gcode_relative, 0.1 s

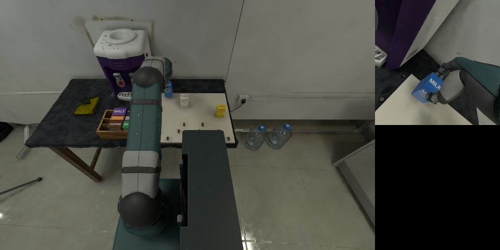R 71 -746 874, -1 0 -100, 1 -100 0, 49, tips 15 15 124, 24 79 125, 6 79 125. Base. Head -90 52. Camera -60 97 1533, 0 -61 -79, -100 0 0

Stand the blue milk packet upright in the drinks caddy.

G91 G1 X0.0 Y2.3 Z22.5 A0.0 B0.0 C0.0 S34.2
M100 (thumb) -1.0 -6.1 1.6
M100 (index) 0.5 2.9 0.5
M100 (middle) 0.2 2.9 1.0
